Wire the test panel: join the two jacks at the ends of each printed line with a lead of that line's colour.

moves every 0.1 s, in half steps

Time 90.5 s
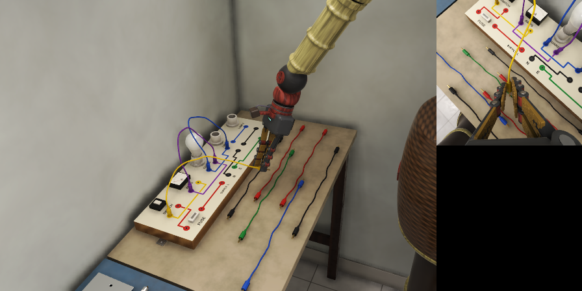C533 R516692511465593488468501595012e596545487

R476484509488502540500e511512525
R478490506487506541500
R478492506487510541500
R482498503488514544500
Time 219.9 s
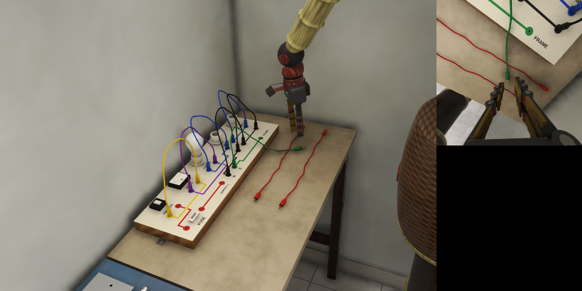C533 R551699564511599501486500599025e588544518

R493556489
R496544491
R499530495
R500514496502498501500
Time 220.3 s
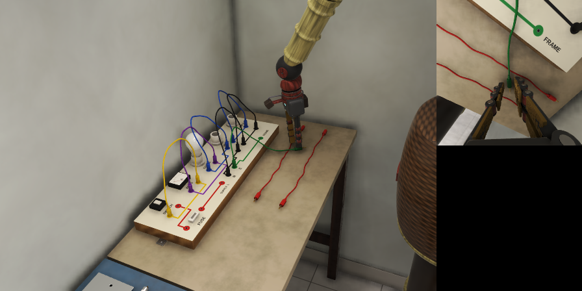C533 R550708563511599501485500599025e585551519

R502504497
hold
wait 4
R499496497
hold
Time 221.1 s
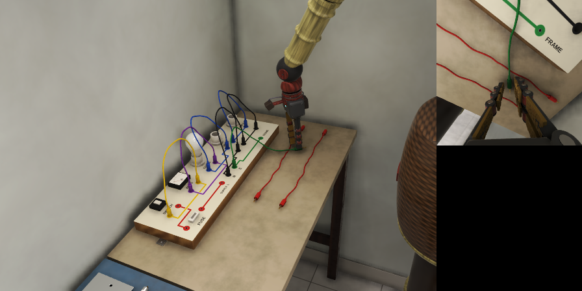C533 R550708563510599502484500599025e585552519

R499496497
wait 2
R501500498
R503504499
R504508498499500497500
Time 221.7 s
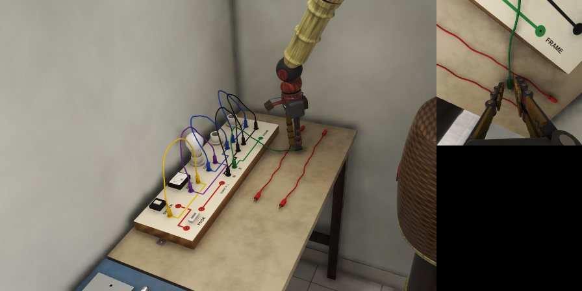C533 R550709563510599502484500599025e584552519

R504508498
R503508499
R503508499
R501508498
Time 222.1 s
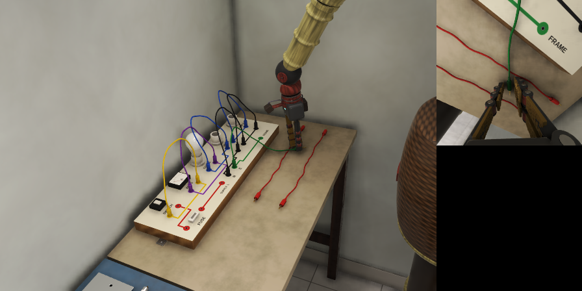C533 R550711563512599502484500599025e584555520

R502510497
R501508498
R501496498
hold
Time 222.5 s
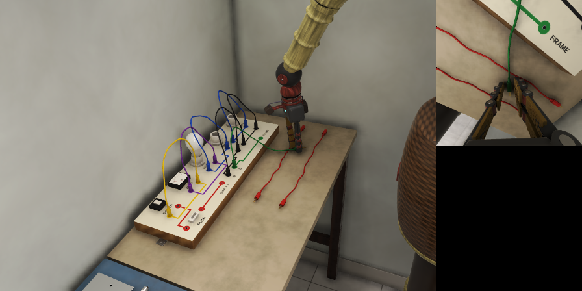C533 R551712563511599502484500599025e583556520

hold
hold
hold
hold
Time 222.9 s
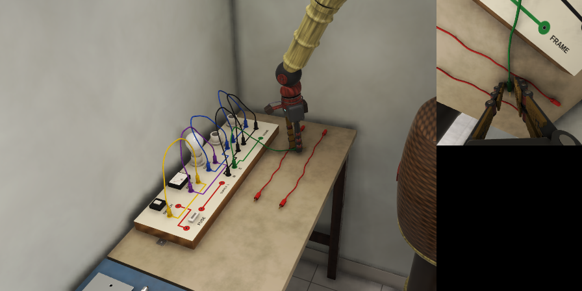C533 R550712563512599502484500599025e583555520

R502498497500500500475
hold
hold
hold
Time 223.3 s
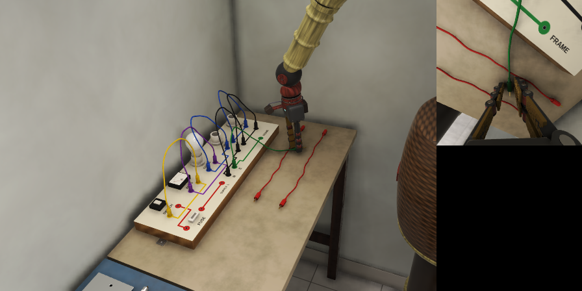C533 R550712563511599502484500599025e583555520

hold
hold
hold
hold
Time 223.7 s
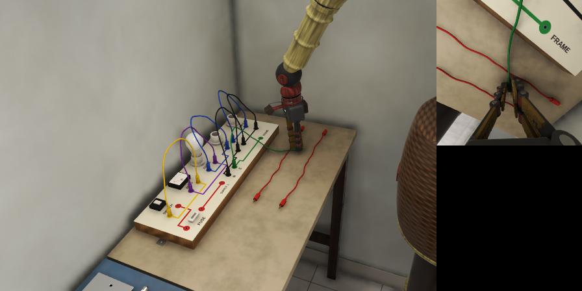C533 R551712563512599502484500599012e583556520

hold
hold
hold
hold
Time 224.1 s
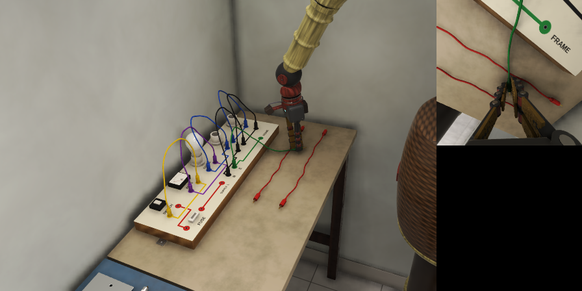C533 R551712563512599502484500599012e583556520

R501472498
R498448499500500504500
R489420503496502523500
R481414505493504540500
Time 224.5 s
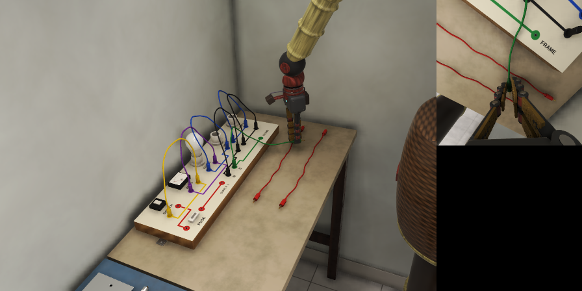C533 R549702563502600500485500599012e587548519

R478426510493506552500
R479450508492508553500
R476466509494510554500
R474472508496512555500
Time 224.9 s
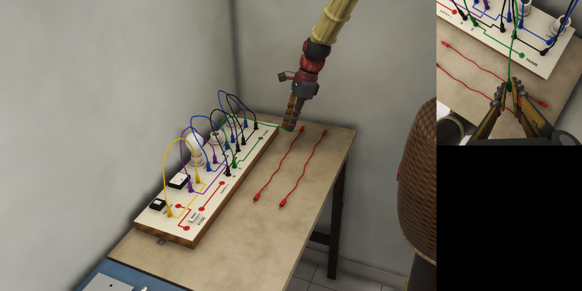C533 R544692565466594496491500600012e601541517

R475478506498514555500
R480484502500520556500
R481490501500524556500
R482498499503528555500
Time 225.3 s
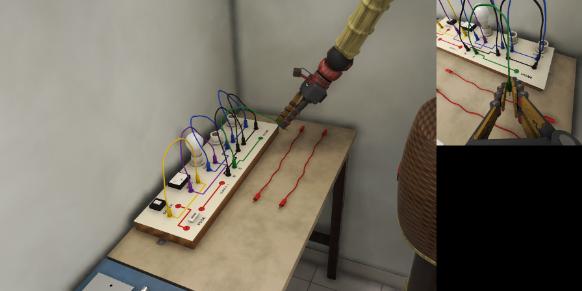C533 R539690566434575502504501600012e614551511

R482502499504530553500
R482508499507534551500
R483512497511538553500
R482514499515540550500e465572528
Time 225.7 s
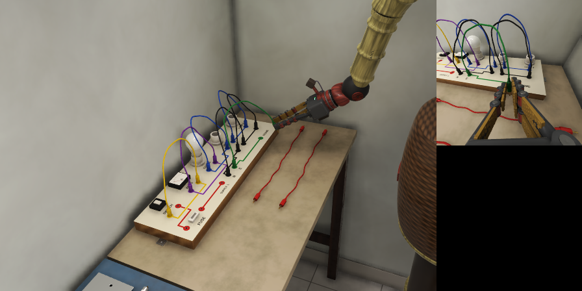C533 R535692566415548524528502596012e614560513

R478516501517538550500
R467516509519534543500e435596527
R455518518519528539500
R451518525516520528500
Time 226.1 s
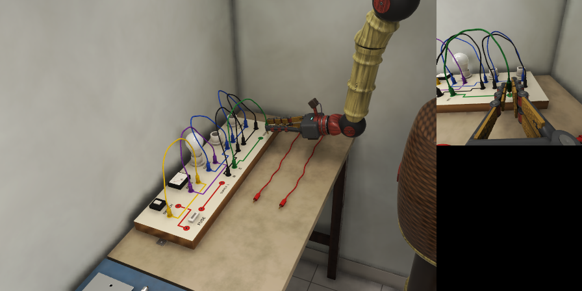C533 R527696569413519546547501588012e603578518

R458518520511510518500
R475512511504504509500e460540521
R490506501e470516524
hold
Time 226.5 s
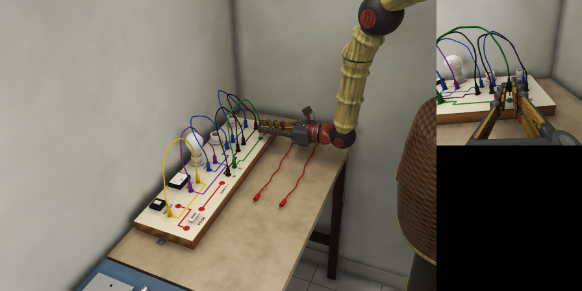C533 R522698572414512549550502587012e596587520

hold
hold
hold
R504502498
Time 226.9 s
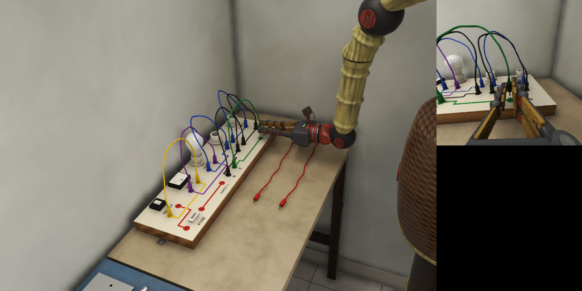C533 R522698571414512549550502587012e596587520

R505506496503502499500
R505510496
R502510497
R501508498
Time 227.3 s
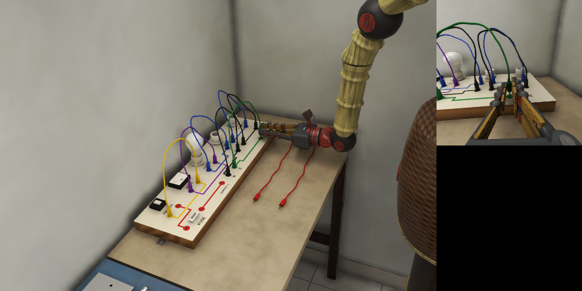C533 R523701571414512550551501586012e596590520

R501504498
R501502498
R498500499
R501500498498500499500
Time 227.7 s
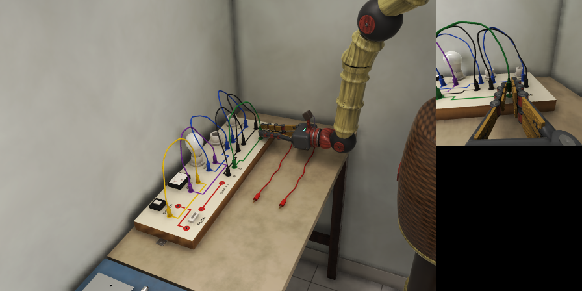C533 R523702571414512550551501586012e596591520

R502502497
R502506497
R501506498
R501504498
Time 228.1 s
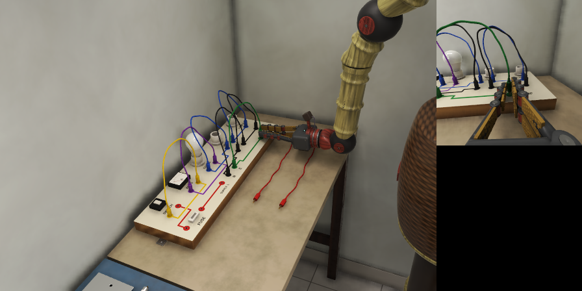C533 R523703571414512550550501586012e596592520

hold
hold
R501500498
R500496500500500500510
R500496500500500500508
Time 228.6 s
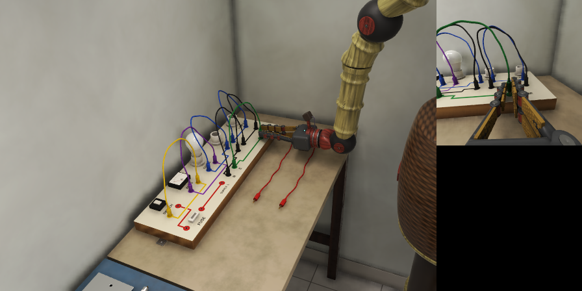C533 R523703571414512550550501586012e596592520

hold
hold
R500494496
R498484499499500495500
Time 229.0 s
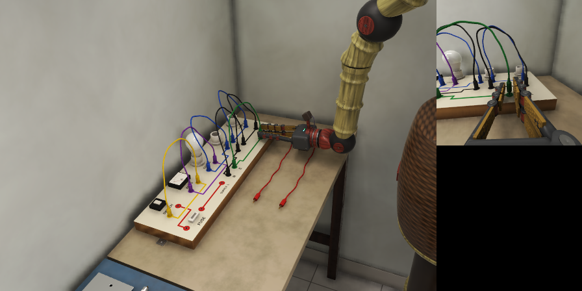C533 R523702571414512550550501586020e596592520

R495476501496500491500
R493468505496500491500
R495472501496500491500
R496480502
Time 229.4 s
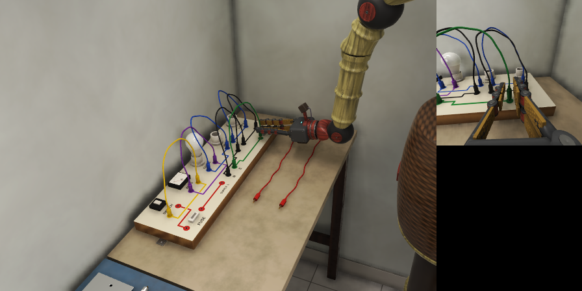C533 R521697572415519550550500586020e595583520

R497488501499500497500
R501498498
R500494500500500500488
hold
hold
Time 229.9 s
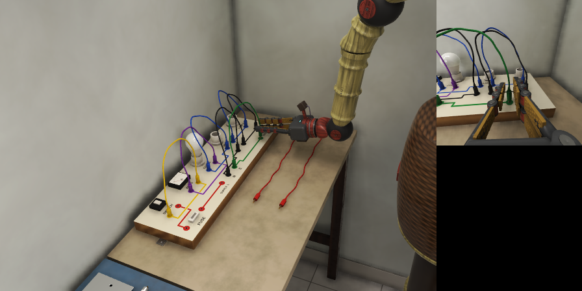C533 R521697573415520549550500586020e595581520

hold
hold
hold
hold
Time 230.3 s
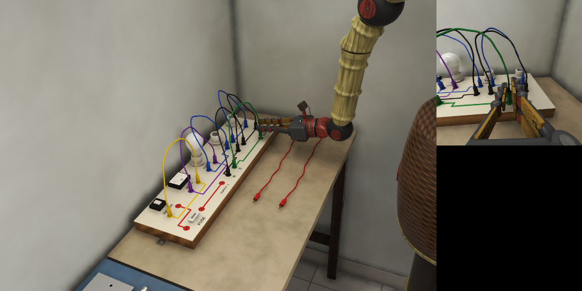C533 R521697573415520549551500586009e595581520

hold
R502498497
R503506495
R504518493
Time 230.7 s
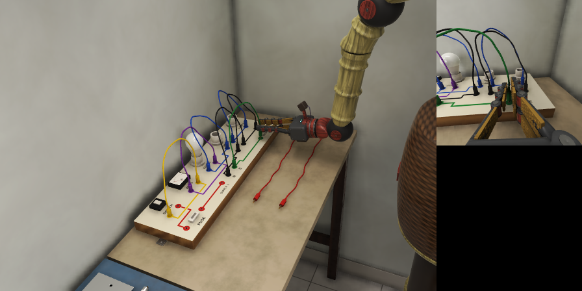C533 R521697573415519550551500586009e595582520

R505530491
R508540491
R508546491
R511544490
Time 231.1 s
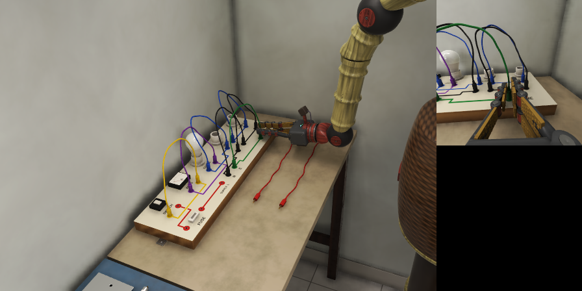C533 R521700573415516550550499586009e595587520

R511538490
hold
hold
R506518494
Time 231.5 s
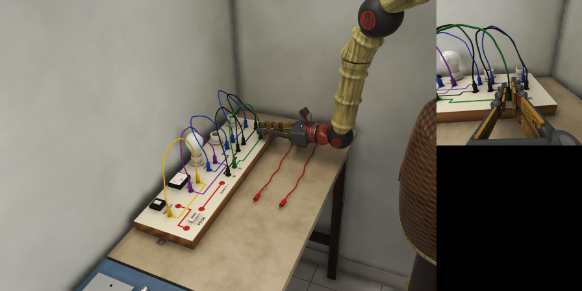C533 R521700573415515550550500586009e595589521

R502500497494500490511
R501496498
hold
hold
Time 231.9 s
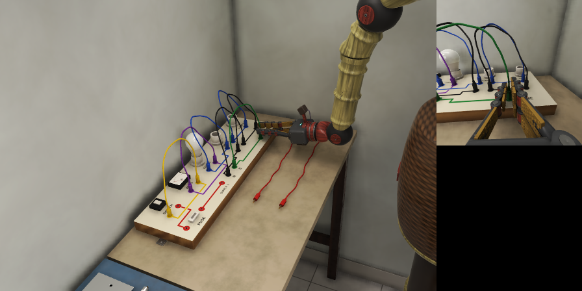C533 R521700573415519549550499587009e595585520

hold
R502498497498500499500
hold
hold
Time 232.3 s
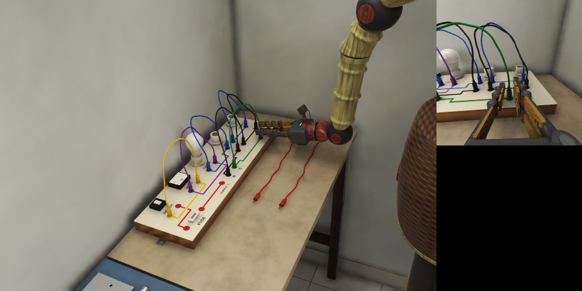C533 R521700573415520549550500587020e595585520

hold
hold
R520492486501500498505
R539484472504496493500
R549474459517484475500
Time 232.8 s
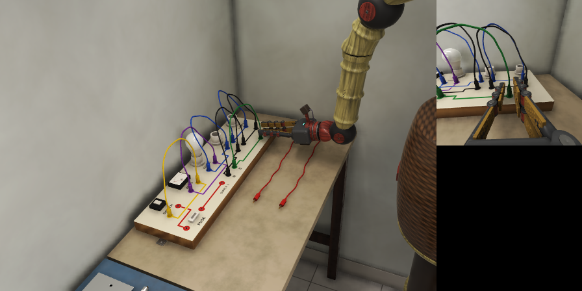C533 R525700570415522549549498587020e597582520

R543466454531472458500
R532464456540464447500
R521468459543458446500
R512468463545454447500
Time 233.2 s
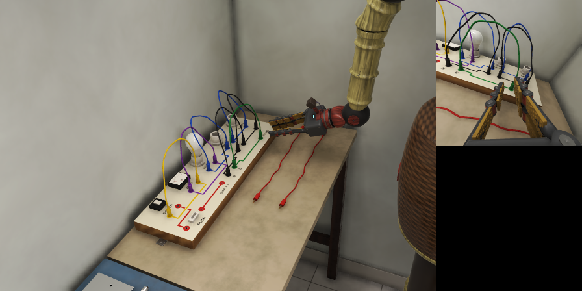C533 R532693562415538537523464590025e603565518

R509470466545450450500
R506470466546446453500
R506472466547444456500
R501474466548440458500
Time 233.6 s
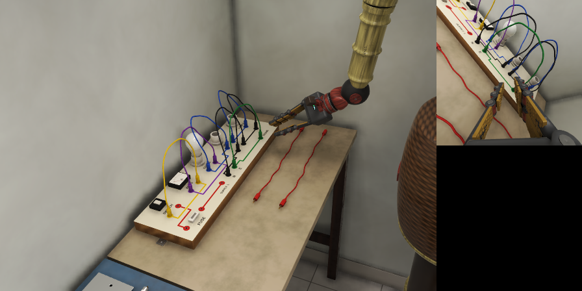C533 R533688555420556523476436573025e606550514

R496478463548436461500
R493482461546432464500
R492484458547430467500
R489484459547428472500
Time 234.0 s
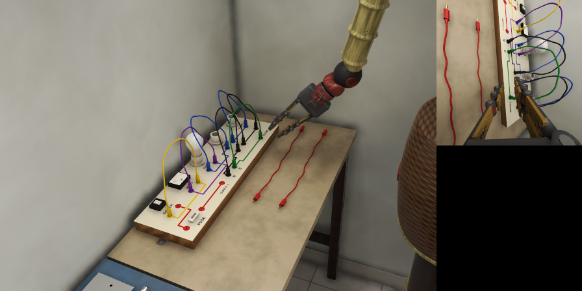C533 R532685548428569509435430529025e606540509

R488488456546424473500
R485492454544422477500
R482492455542420480500
R479494453541418482500
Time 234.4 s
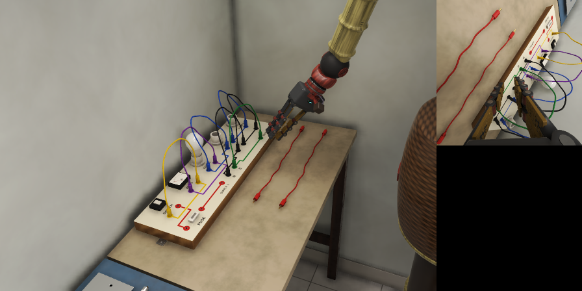C533 R530684539439579496425441469025e603535505

R479496453540416484500
R476500449539414485500
R475502448535414488500
R472504444534412490500
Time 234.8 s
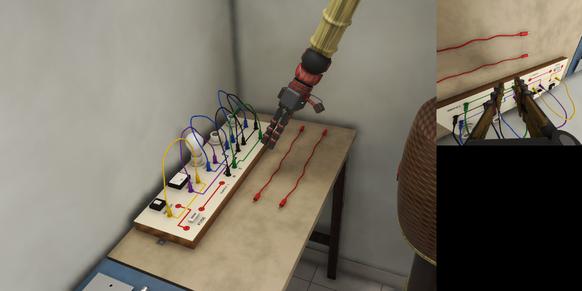C533 R525684529453587486456463418025e596533503

R471504446533410491500
R472508444530410492500
R472510444528408491500
R472516444527408493500
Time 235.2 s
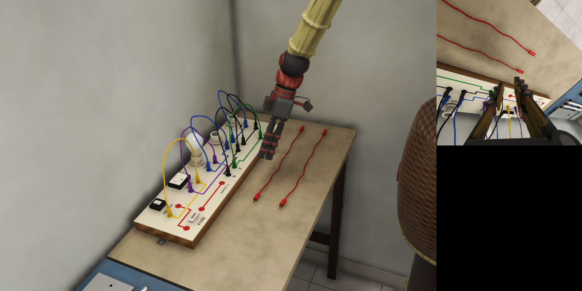C533 R519686518469593481514485402025e586533499

R473520447526408495500
R474532445525406494500
R476544449521410492500
R481562461517426494500
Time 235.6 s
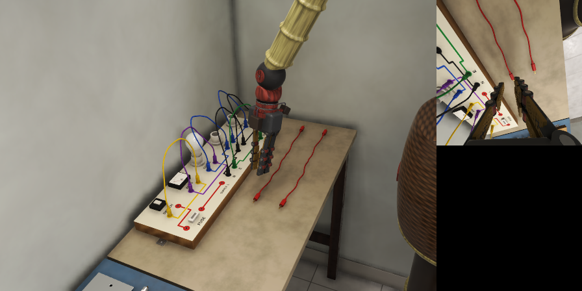C533 R513693507486598483571498430025e575538493

R489574475511446497500
R498564487504468500500
R502544497502486501500
R503520502
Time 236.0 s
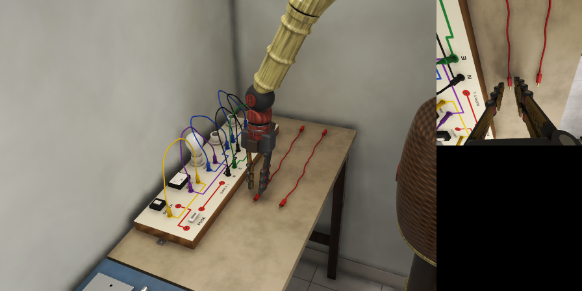C533 R511706504492599485588499452025e568548492

hold
hold
hold
hold
